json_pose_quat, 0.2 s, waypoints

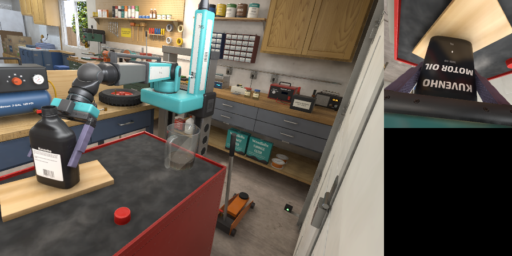R 874 363 1060, 59 26 -76, -40 92 0, 113. Camera 1077 940 1380, -77 -52 -36, -59 80 10
{"arm": {"position": [0.874, 0.363, 1.060], "rotation": [0.337, -0.191, 0.919, 0.070], "gripper": 0.113}}

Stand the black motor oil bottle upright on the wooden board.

{"arm": {"position": [0.873, 0.363, 1.059], "rotation": [0.338, -0.194, 0.918, 0.067], "gripper": 0.127}}
